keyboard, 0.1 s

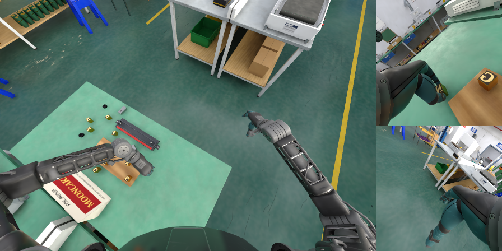R 330 666 263, 0 100 0, 0 0 100, 96, tips 15 -12 123, 21 106 124, 4 106 125, -13 107 122. L -225 738 26, 0 100 -1, -73 1 68, 10, tips 15 -29 124, 15 -64 125, 6 -44 68, -10 -41 60. Camera 1566, 0 93 36, 100 0 0

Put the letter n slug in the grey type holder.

L> r4 x10 middle 0 0 -1 ring 0 -1 -1
